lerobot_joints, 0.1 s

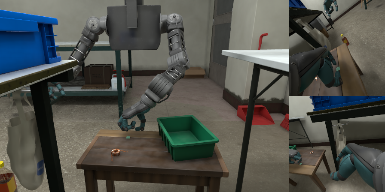R joints 5 33 2 107 56 -63 28, 555 -274 570, 8 63 -77, 99 -13 0, 29, tips 15 16 124, 15 77 125, 6 44 74, -10 40 66. L joints 46 6 -30 47 61 -71 -69, 637 62 442, 1 -4 -100, -19 98 -4, 14, tips 17 -27 106, 17 -68 108, 6 -43 74, -10 -40 66. Torso joints 7. Base. Camera 1352 184 814, -95 -9 -29, -9 100 -2
{"right_j1.pos": 5.3, "right_j2.pos": 32.6, "right_j3.pos": 1.9, "right_j4.pos": 106.9, "right_j5.pos": 56.5, "right_j6.pos": -62.8, "right_j7.pos": 27.7, "right_grip.pos": 30, "right_thumb_x.pos": 15.1, "right_thumb_y.pos": 16.3, "right_thumb_z.pos": 124.4, "right_index_x.pos": 15.1, "right_index_y.pos": 77.0, "right_index_z.pos": 125.1, "right_middle_x.pos": 6.3, "right_middle_y.pos": 43.5, "right_middle_z.pos": 74.2, "right_ring_x.pos": -10.4, "right_ring_y.pos": 40.2, "right_ring_z.pos": 66.0, "left_j1.pos": 46.0, "left_j2.pos": 5.8, "left_j3.pos": -29.8, "left_j4.pos": 47.0, "left_j5.pos": 61.3, "left_j6.pos": -70.9, "left_j7.pos": -69.1, "left_grip.pos": 14, "left_thumb_x.pos": 17.2, "left_thumb_y.pos": -26.7, "left_thumb_z.pos": 106.3, "left_index_x.pos": 17.3, "left_index_y.pos": -67.7, "left_index_z.pos": 107.8, "left_middle_x.pos": 6.1, "left_middle_y.pos": -43.2, "left_middle_z.pos": 74.1, "left_ring_x.pos": -10.0, "left_ring_y.pos": -40.3, "left_ring_z.pos": 66.4, "t1.pos": 6.7, "forward.pos": 0.0, "left.pos": 0.0, "turn_left.pos": 0.0}

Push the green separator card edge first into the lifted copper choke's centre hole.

{"right_j1.pos": 5.2, "right_j2.pos": 32.6, "right_j3.pos": 1.9, "right_j4.pos": 106.9, "right_j5.pos": 56.5, "right_j6.pos": -62.8, "right_j7.pos": 27.7, "right_grip.pos": 30, "right_thumb_x.pos": 15.2, "right_thumb_y.pos": 16.0, "right_thumb_z.pos": 124.4, "right_index_x.pos": 15.6, "right_index_y.pos": 77.2, "right_index_z.pos": 125.3, "right_middle_x.pos": 6.2, "right_middle_y.pos": 43.6, "right_middle_z.pos": 73.6, "right_ring_x.pos": -10.4, "right_ring_y.pos": 40.2, "right_ring_z.pos": 66.1, "left_j1.pos": 48.6, "left_j2.pos": 3.2, "left_j3.pos": -29.8, "left_j4.pos": 39.6, "left_j5.pos": 61.6, "left_j6.pos": -68.4, "left_j7.pos": -73.0, "left_grip.pos": 14, "left_thumb_x.pos": 17.1, "left_thumb_y.pos": -26.6, "left_thumb_z.pos": 106.9, "left_index_x.pos": 17.0, "left_index_y.pos": -67.1, "left_index_z.pos": 107.8, "left_middle_x.pos": 6.0, "left_middle_y.pos": -43.3, "left_middle_z.pos": 74.8, "left_ring_x.pos": -10.0, "left_ring_y.pos": -40.3, "left_ring_z.pos": 66.5, "t1.pos": 6.7, "forward.pos": 0.0, "left.pos": 0.0, "turn_left.pos": 0.0}
